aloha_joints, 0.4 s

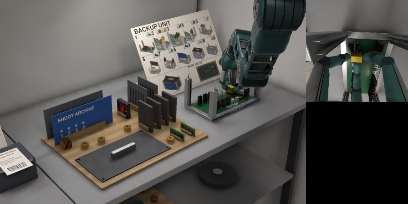R joints 71 34 66 10 -60 164, 279 -524 42, 1 -3 -100, -54 84 -3, 26, tips 0 -28 151, 23 13 151, -8 5 147. Torso joints 686. Base. Camera -21 1080 816, 32 -83 -46, -93 -36 -1
[1.238, 0.596, 1.160, 0.177, -1.047, 2.868, 0.17, 0.000, -0.028, 0.151, 0.023, 0.013, 0.151, -0.008, 0.005, 0.147, 0.686, 0.000, 0.000, 0.000]

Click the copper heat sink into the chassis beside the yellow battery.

[1.229, 0.613, 1.377, 0.164, -1.276, 2.906, 0.31, 0.000, -0.032, 0.152, 0.027, 0.016, 0.152, -0.026, 0.015, 0.152, 0.686, 0.000, 0.000, 0.000]
